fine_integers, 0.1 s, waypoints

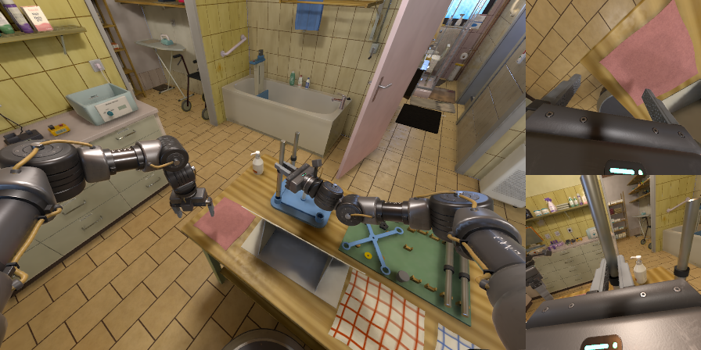R 674 -94 241, 75 66 1, 66 -75 0, 16. L 563 228 107, 0 0 -100, 0 -100 0, 110. Base. Camera 132 -3 729, 71 -3 -71, -5 -100 0
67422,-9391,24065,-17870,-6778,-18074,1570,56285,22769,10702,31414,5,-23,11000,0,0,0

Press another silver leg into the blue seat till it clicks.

67503,-9364,23368,-17882,-6749,-18085,0,56267,22728,10811,31414,5,-17,11000,62,0,-1
